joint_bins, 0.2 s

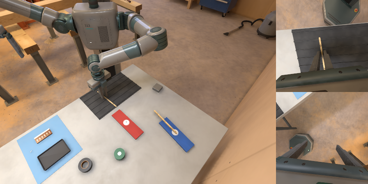R joints -4 119 22 113 -56 93 -149, 420 -458 1087, 0 0 -100, 0 -100 0, 128. L joints 104 21 -103 102 -79 79 -58, 574 43 869, 0 0 -100, -69 72 0, 15. Torso joints 580. Base. Camera 1165 210 1608, -63 5 -77, 8 100 0

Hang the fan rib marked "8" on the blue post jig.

128 128 128 128 128 128 128 255 127 128 128 128 127 128 128 30 128 128 128 128
